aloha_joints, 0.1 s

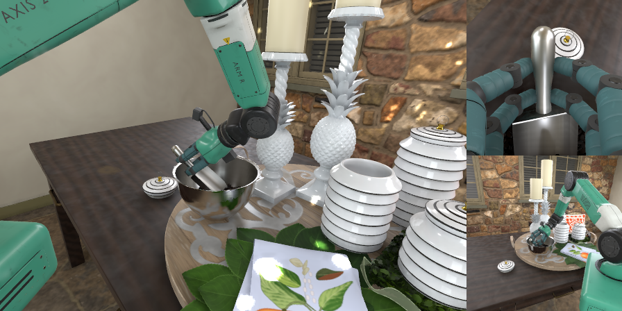R joints 46 52 98 58 65 -73, 518 -199 181, 41 68 -61, 91 -37 21, 15, tips 18 -16 146, 18 15 146, -18 11 146, -18 -14 146. Torso joints 818. Camera -94 -330 449, 93 2 -37, 4 -100 3
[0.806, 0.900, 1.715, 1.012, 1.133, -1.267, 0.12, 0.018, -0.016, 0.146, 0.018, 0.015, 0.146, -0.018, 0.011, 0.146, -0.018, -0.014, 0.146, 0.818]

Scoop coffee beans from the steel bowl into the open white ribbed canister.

[0.794, 0.892, 1.701, 0.970, 1.113, -1.233, 0.00, 0.018, 0.007, 0.134, 0.018, -0.019, 0.126, -0.018, -0.020, 0.126, -0.018, 0.020, 0.127, 0.818]
